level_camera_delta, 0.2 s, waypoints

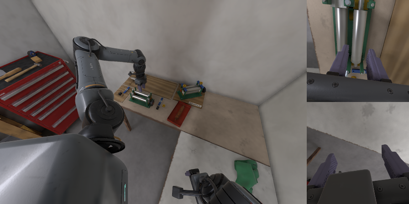R 154 513 -28, 0 100 0, 15 0 -99, 94. L -98 625 630, 1 100 -1, 51 0 86, 37. Base. Head 82 52. Camera 756, 0 79 61, 100 0 0

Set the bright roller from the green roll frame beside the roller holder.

R500500500 L496522502501490501500 B500500500 E499500
